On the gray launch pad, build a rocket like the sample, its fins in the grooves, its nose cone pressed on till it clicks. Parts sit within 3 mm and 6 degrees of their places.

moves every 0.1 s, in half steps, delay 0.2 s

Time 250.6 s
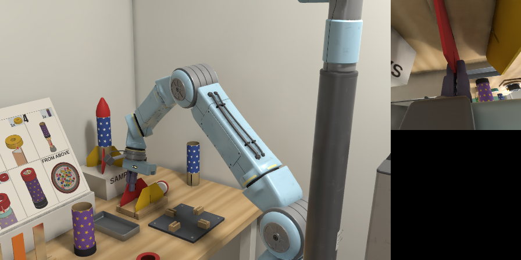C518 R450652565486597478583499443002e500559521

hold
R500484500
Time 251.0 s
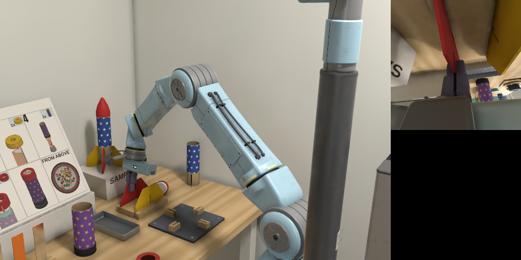C518 R450651565486597478582499443001e500558520

R502412499
R510410492502500499500
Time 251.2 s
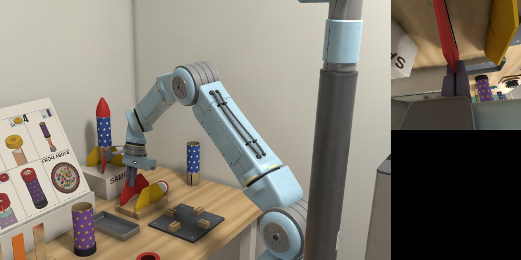C518 R450644565486597479582500443001e501555518

R524428483
R546468468
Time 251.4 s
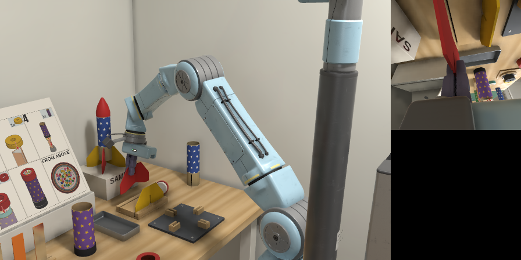C518 R451634565486597480582500443001e504551515

R568504456500500498500
R578528448
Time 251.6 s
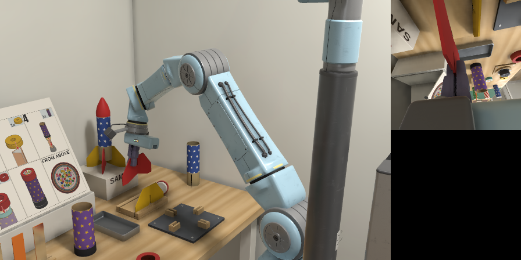C518 R456629561486597480582500443001e508546511

R583538443502500499500
R583540443
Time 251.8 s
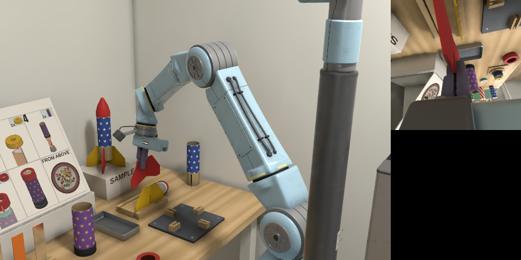C518 R464632555487597480582500443001e512541507

R582540445500500498500
R582540445500500498500
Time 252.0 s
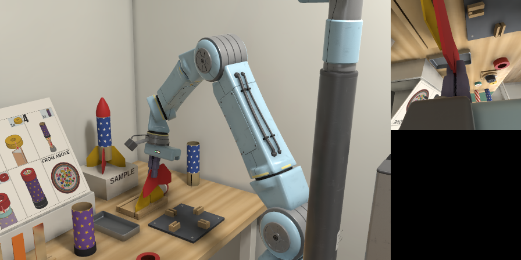C518 R473637549487597481582500443001e517537504

R578536448
R556526462500500498500
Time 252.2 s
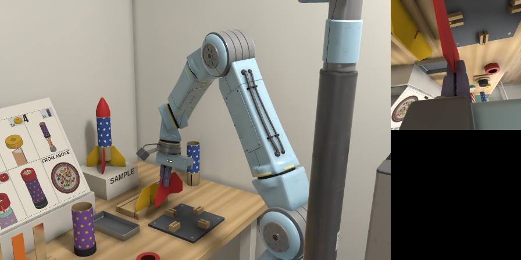C518 R483641543487597482582500443001e521535501

R534518475
R517510488
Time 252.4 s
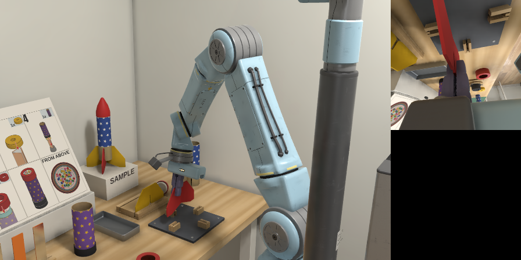C518 R489644538487598482582500443001e523533500

hold
hold
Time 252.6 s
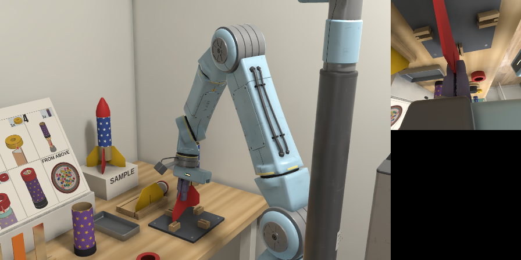C518 R492645537488598482582500443001e524533499

hold
R498504500
R499510498502500499500
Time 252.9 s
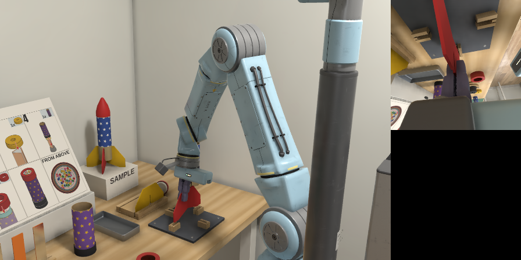C518 R492645537488598482582500443001e524533499

R499514498
R500514500
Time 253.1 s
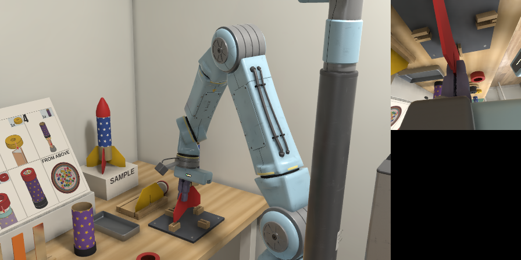C518 R491646537488598482582500443001e523533500

R500510500
R499506498498500501500
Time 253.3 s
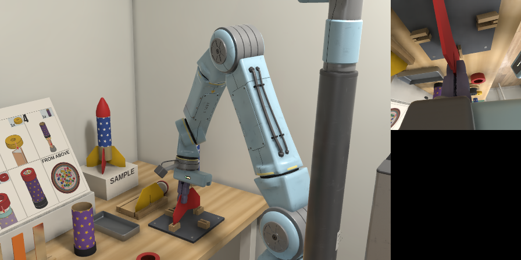C518 R491648536489598483582500443001e522534500

R499506498
R500510500497498503500
